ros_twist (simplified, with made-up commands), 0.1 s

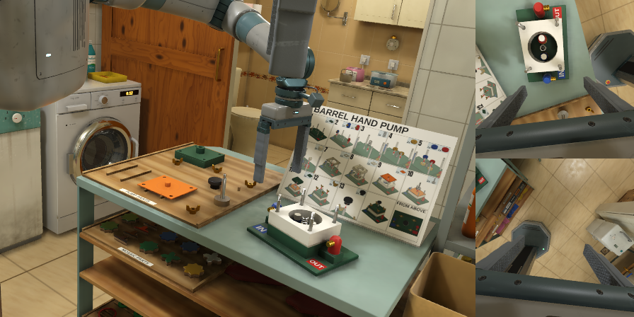R 435 -290 496, 0 0 -100, 0 -100 0, 128. L 502 333 162, 1 0 -100, -70 -71 -1, 123. Camera 411 -687 530, -1 95 -32, 99 5 11

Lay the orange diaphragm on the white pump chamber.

right_twist: {linear: {x: 0.000, y: 0.004, z: 0.001}, angular: {x: 0.00, y: 0.00, z: 0.00}}
right_gripper: {position: 0.128}
left_twist: {linear: {x: -0.226, y: 0.124, z: -0.073}, angular: {x: -0.02, y: 0.00, z: 0.16}}
left_gripper: {position: 0.123}
